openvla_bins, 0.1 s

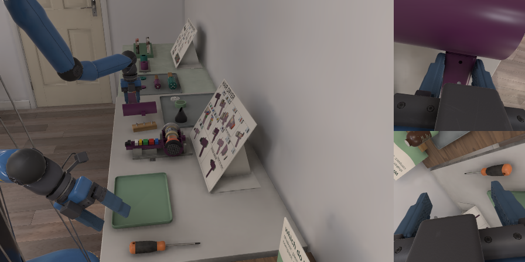R -203 204 833, 68 59 44, -72 45 52, 94. L -314 -137 1728, 0 87 49, -97 11 -20, 44. Base. Camera 802, 1 -87 -49

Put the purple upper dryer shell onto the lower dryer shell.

128 128 128 128 128 128 255 135 131 111 128 114 120 92 128 128 128
